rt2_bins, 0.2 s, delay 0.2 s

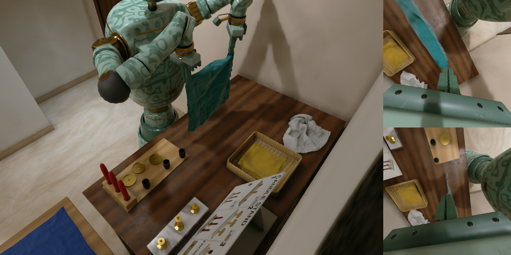R 356 -102 365, 0 6 -100, -100 0 0, 2. L 357 179 374, -8 -1 -100, -72 69 5, 2. Base. Camera 897 -651 897, -48 50 -72, 74 67 -2

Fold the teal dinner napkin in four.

0 122 129 116 128 128 128 255 121 129 113 125 126 108 255 128 128 128
